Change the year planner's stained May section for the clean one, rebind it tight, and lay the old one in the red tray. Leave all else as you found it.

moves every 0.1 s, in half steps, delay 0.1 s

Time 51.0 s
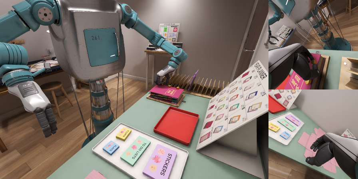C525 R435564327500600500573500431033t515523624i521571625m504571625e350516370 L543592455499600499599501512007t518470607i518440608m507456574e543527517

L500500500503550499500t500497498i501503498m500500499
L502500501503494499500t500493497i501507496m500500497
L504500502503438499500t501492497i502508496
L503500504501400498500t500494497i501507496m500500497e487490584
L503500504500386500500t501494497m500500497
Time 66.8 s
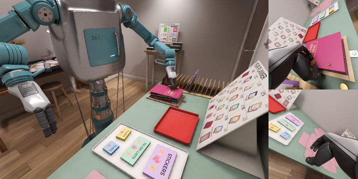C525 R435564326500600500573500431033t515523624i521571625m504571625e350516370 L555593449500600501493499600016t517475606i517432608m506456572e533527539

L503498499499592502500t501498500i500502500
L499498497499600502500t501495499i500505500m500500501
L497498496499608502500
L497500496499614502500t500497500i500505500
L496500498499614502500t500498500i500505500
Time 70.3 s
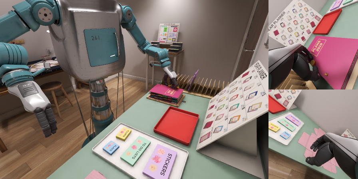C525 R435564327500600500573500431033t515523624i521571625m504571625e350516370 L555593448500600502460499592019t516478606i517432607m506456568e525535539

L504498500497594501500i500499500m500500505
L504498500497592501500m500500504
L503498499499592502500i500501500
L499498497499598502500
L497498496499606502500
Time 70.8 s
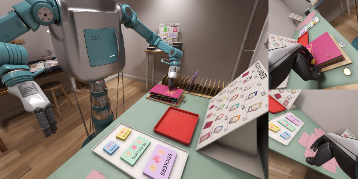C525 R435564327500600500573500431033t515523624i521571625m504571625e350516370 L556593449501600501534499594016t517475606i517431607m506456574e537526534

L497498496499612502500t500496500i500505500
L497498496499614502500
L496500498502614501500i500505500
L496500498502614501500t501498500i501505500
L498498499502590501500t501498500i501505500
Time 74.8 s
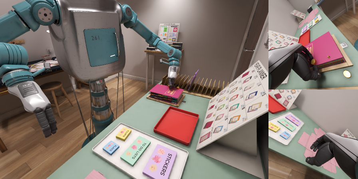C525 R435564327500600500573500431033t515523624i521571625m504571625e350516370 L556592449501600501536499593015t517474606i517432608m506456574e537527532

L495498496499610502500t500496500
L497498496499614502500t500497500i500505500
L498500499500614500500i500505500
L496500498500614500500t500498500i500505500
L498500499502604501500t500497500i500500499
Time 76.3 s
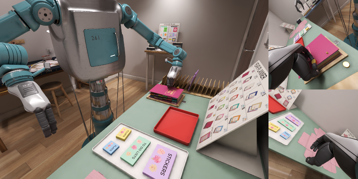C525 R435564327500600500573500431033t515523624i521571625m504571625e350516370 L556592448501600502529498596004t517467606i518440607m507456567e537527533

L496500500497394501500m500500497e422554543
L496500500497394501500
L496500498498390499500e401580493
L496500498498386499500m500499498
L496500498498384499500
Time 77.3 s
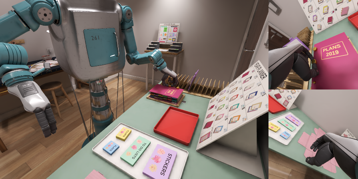C525 R435564326500600500573500431033t515523624i521571625m504571625e350516370 L555592450499600500400499494005t516468606i519440608m507455563e496557512

L503500495500534500500i499499499
L504500497500582500500t500502500i499499499
L504500497500606500500t501503500i500498500e572450609
L503500499500614500500t500505500i499495500m500500501
L502500496499616502500t500507501i499493500m500501505
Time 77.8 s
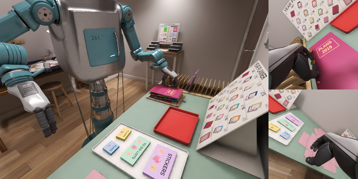C525 R435564327500600500573500431033t515523624i521571625m504571625e350516370 L556592449500600501419499558011t517472607i518437608m507455563e510548531

L499500497496614503500t500505500m500502507
L501498498496608503500t501501499m500502507
L503498499497600501500m500500506
L504498500499594502500
L504498500499592502500t500499500m500499503
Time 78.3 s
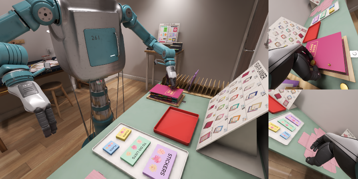C525 R435564327500600500573500431033t515523624i521571625m504571625e350516370 L556593449500600502501498600017t517475606i517431607m507457573e534528537

L501496498497596501500
L499498497497604501500
L497498496499610502500t500497500i500503500
L497498496501612503500t500495500i500505500
L497500496502614501500
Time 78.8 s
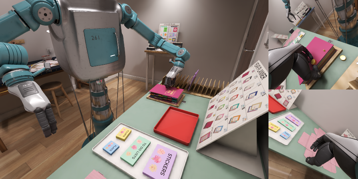C525 R435564327500600500573500431033t515523624i521571625m504571625e350516370 L556592448500600500582500558013t517473606i517434608m507456574e542528517

L496500498500614500500i500505500
L498498499500606500500t500498500i500505500
L500498500503568499500i500505500
Lt500498500i500501500
L501502503503504499500t500497500i500500499
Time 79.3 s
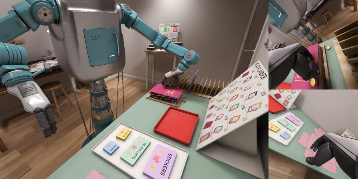C525 R435564326500600500573500431033t515523624i521571625m504571625e350516370 L555592448500600500599500490007t517469606i518439608m507456574e544526499

Lt500500499i500503499
Lt501497498i501507497m500500498
L500500500500492500500t501494497i502510496m500500497
L502500501500454500500t501492497i502510495m500500497
L502500501501412498500t501491497m500500497
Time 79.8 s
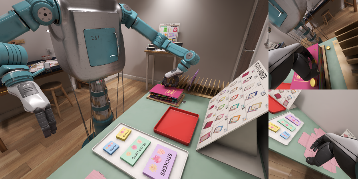C525 R435564326500600500573500431033t515523624i521571625m504571625e350516370 L555592448499600500600501503005t517468606i518440608m507456571e544527502

L502500501501390498500m500500497
L501500503500384500500i502509496m500500497e481504611
L501500503499384502500t502491496m500500497
L501500503497384501500
L500500504498386499500m500500497
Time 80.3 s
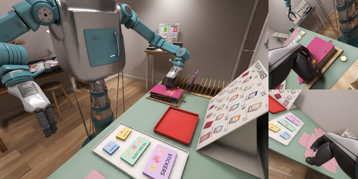C525 R435564326500600500573500431033t515523624i521571625m504571625e350516370 L556592448500600501550499587004t517467606i519440608m507456567e539528528

L496500503498390499500e450514569
L496500500497394501500m500500497e423552546
L496500500497394501500e410570522
L496500500498392499500
L496500498498386499500m500499499
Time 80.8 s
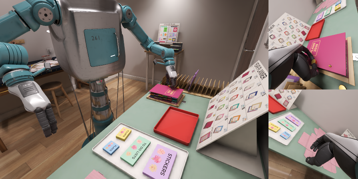C525 R435564327500600500573500431033t515523624i521571625m504571625e350516370 L556592449499600501456499590004t517467606i520440608m507456563e521539538

L496500498498384499500
L496500498501382498500
L496500498501382498500
L496500498500386500500t503492496e435542383
L497500496501420498500t501496498i500504498e477518423
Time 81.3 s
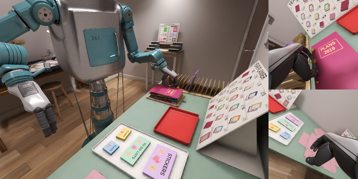C525 R435564327500600500573500431033t515523624i521571625m504571625e350516370 L555592450499600500400499507005t517467606i520440608m507455563e496557515

L500498496501468498500t500501500i500501500
L502500496500528500500i500499500
L502500496500578500500t500502500i500498500
L502500496500606500500t500503500i500498499e570454610
L503500499500614500500t500504500i500496500
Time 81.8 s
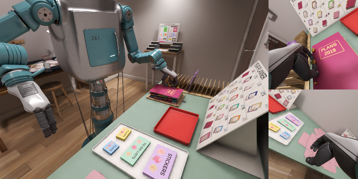C525 R435564326500600500573500431033t515523624i521571625m504571625e350516370 L555592449500600500404500528008t516469607i519438608m507455563e500555519

L501500498499614502500t500507500i499493500m500501505
L499500497499614502500t500505500m500501506
L499498497497610501500t500501500i498497500m500500506
L503498499496602503500t501499500m499500506
L504498500498594504500m499500505
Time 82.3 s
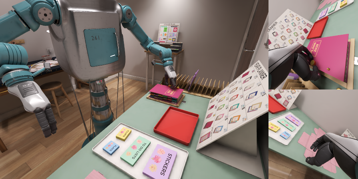C525 R435564327500600500573500431033t515523624i521571625m504571625e350516370 L555592449500600501483499598017t517475607i517431608m507456570e530531539

L504498500499592502500
L501498498499596502500t500498500i500503500m500500502
L497498496499602502500t501495500i501506500
L496498494498610504500
L497498496499614502500t500497500i501506500
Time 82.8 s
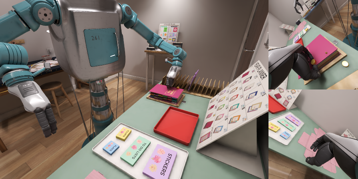C525 R435564327500600500573500431033t515523624i521571625m504571625e350516370 L555592448500600500567499575010t518471607i518436608m506456574e540528523

L497498496499614502500t500498500i501506500
L496500498500614500500t500498500i501506500
L497500501503608499500t500497500i500500499
L499498502503572499500t500499498i500503497
L500498500502524501500t500496497i501507496m500500497
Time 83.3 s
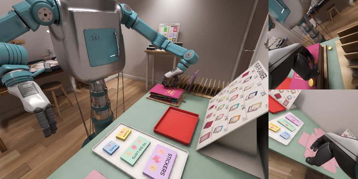C525 R435564326500600500573500431033t515523624i521571625m504571625e350516370 L555592448500600499600500492006t518469607i518439608m506456574e544527500

L500500500502464501500t500493496i502511495
L503500499503416499500m500500497
L504500502501392498500t501492496i502511495m500500497
L504500502500384500500m500500497e479504610
L503500504500384500500t501492496m500500497
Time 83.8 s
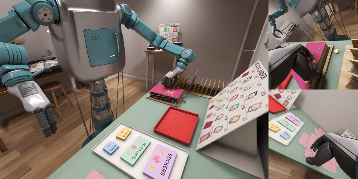C525 R435564326500600500573500431033t515523624i521571625m504571625e350516370 L555592448500600500582500557005t518468606i519441608m506456569e542529517

L503500504500384500500m500500497
L500502504500386500500
L499502502500390500500m500500497e453510573
L496502500498392499500e424548548
L496502500498390499500e407570525
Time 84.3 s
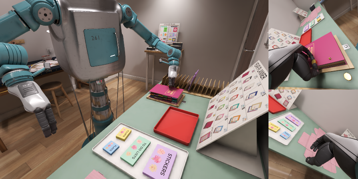C525 R435564327500600500573500431033t515523624i521571625m504571625e350516370 L556592449500600501495499600005t518468607i520441609m506456565e530531537

L496502500498388499500m500499498
L496500500500386500500
L496500500500384500500
L496500498500382500500
L496500498501382498500
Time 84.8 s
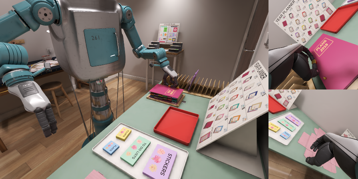C525 R435564327500600500573500431033t515523624i521571625m504571625e350516370 L556592450499600500412499547005t517468607i520441609m506455563e504552527

L496502498501386498500t502493497i501510495e434542383
L497500496501420498500t501497498i500505498e475520422
L498500495500468500500t500501500i499500500
L500500496500528500500i500499500
L502500496500578500500t500502500i500498500e544474585
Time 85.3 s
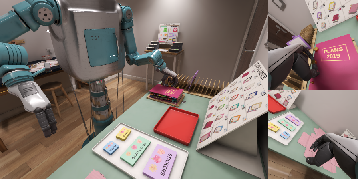C525 R435564326500600500573500431033t515523624i521571625m504571625e350516370 L555592449500600500400500501007t517469607i519439609m506455563e497557514

L503500499500606500500t500503500i500498499
L503500499500614500500t500505501i500496499
L502500496499614502500t499507501i499493499m500501505
L499500497499614502500t500504499m500501506
L501498498498608504500t500500499i499497500m500500506
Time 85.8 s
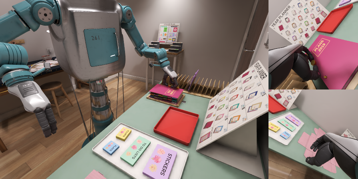C525 R435564327500600500573500431033t515523624i521571625m504571625e350516370 L555592449500600502448499585017t517476607i518432608m506456567e520540537

L503498499498600504500i499499500m500500506
L503498499497594501500m500500505
L503498499497594501500
L501498498499596502500m500500502
L500498496499602502500
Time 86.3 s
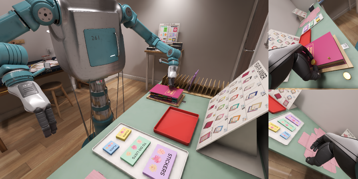C525 R435564327500600500573500431033t515523624i521571625m504571625e350516370 L556592449501600501533499594016t517475607i517432608m506456574e537528532

L497500496499608502500t500498500i500503500
L497500496499612502500t500495500i500505500
L497498496501614503500i500505500
L496498498502616501500i501505500
L496498498503610499500i501505500
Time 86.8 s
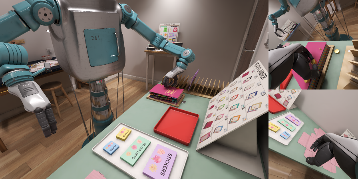C525 R435564326500600500573500431033t515523624i521571625m504571625e350516370 L555592448499600499598501522009t517470607i518437608m506456574e544528507

L498498499503572499500t501498500i501505500
L500500500503530499500t501497500i500501500
Lt500499499i500503498
Lt500496497i501507496m500500497
L502500501500494500500t501493496i502510495
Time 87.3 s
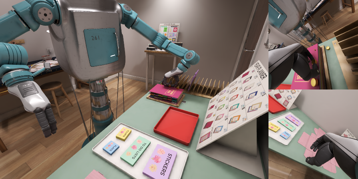C525 R435564327500600500573500431033t515523624i521571625m504571625e350516370 L555592448500600500599500489006t517468606i518440608m506456573e544527499

L502500501500458500500m500500497
L503500504501414498500t501492496i502510495m500500497
L503500504500390500500m500500497e485508601
L502500505500384500500m500500497
L502500505500384500500m500500497
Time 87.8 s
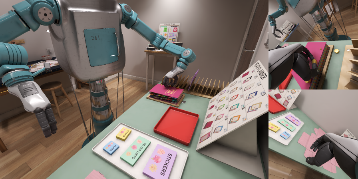C525 R435564327500600500573500431033t515523624i521571625m504571625e350516370 L555592448500600500587500548004t517467606i519440608m506456569e543528511

L500500504500384500500
L500502504500386500500m500500497
L496500503497390501500e453512573
L495500502497392501500e424550548
L493500501497390501500m500499498e408572523
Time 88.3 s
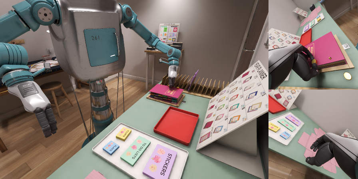C525 R435564327500600500573500431033t515523624i521571625m504571625e350516370 L556592449500600501495499600004t517467606i519440608m506456564e530532537

L493500501500388500500
L496500500500386500500
L496500500500384500500e382590431
L496500498501382498500
L496500498501382498500
